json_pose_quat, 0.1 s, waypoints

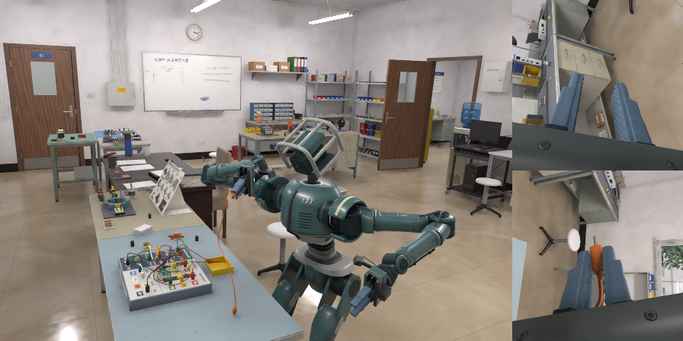R 488 65 474, 86 44 -27, 22 16 96, 12. L 398 503 233, 94 0 -35, -34 -20 -92, 30. Base. Camera 1234 1036 846, -63 -74 -23, -76 65 2
{"right": {"position": [0.488, 0.065, 0.474], "rotation": [0.327, 0.398, 0.689, 0.509], "gripper": 0.012}, "left": {"position": [0.398, 0.503, 0.233], "rotation": [0.360, -0.637, 0.520, -0.441], "gripper": 0.030}, "base": [0.000, 0.000, 0.000]}

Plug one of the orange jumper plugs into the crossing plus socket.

{"right": {"position": [0.499, 0.041, 0.454], "rotation": [0.348, 0.384, 0.714, 0.471], "gripper": 0.000}, "left": {"position": [0.399, 0.503, 0.233]}}
